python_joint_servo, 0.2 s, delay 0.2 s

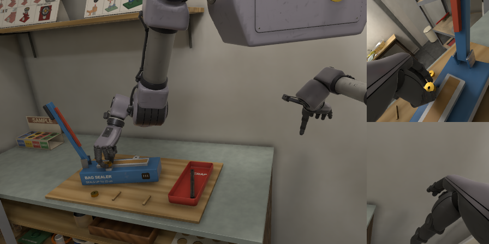R joints -36 7 131 143 60 -107, 304 -285 172, 33 -8 -94, 55 -79 26, 96, tips 15 -12 123, 26 105 124, 5 106 125, -16 106 122, -40 102 103. L joints 18 13 61 -15 -105 131, 399 475 103, 0 0 -100, 75 -66 0, 20, tips 16 -30 124, 22 -64 125, 5 -65 125, -11 -40 62, -27 -38 56. Torso joints 722. Base. Camera -562 318 570, 93 -14 -34, -18 -98 -9
right.servo_j([-0.635, 0.117, 2.294, 2.496, 1.049, -1.875])
right.gripper.move(0.096)
right.move_thumb(0.015, -0.012, 0.123)
right.move_index(0.026, 0.105, 0.124)
right.move_middle(0.005, 0.106, 0.125)
right.move_ring(-0.016, 0.106, 0.122)
right.move_little(-0.040, 0.102, 0.103)
left.servo_j([0.317, 0.226, 1.058, -0.260, -1.826, 2.292])
left.gripper.move(0.020)
left.move_thumb(0.016, -0.030, 0.124)
left.move_index(0.022, -0.064, 0.125)
left.move_middle(0.005, -0.065, 0.125)
left.move_ring(-0.011, -0.040, 0.062)
left.move_little(-0.027, -0.038, 0.056)
torso.move(0.722)
base.move(0.000, 0.000, 0.000)

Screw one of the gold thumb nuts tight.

right.servo_j([-0.635, 0.117, 2.294, 2.496, 1.048, -1.875])
left.servo_j([0.015, 0.238, 1.420, -0.405, -1.423, 1.591])
left.gripper.move(0.004)
left.move_thumb(0.017, -0.046, 0.119)
left.move_index(0.021, -0.057, 0.123)
left.move_middle(0.005, -0.056, 0.122)
left.move_ring(-0.011, -0.041, 0.058)
left.move_little(-0.027, -0.038, 0.053)
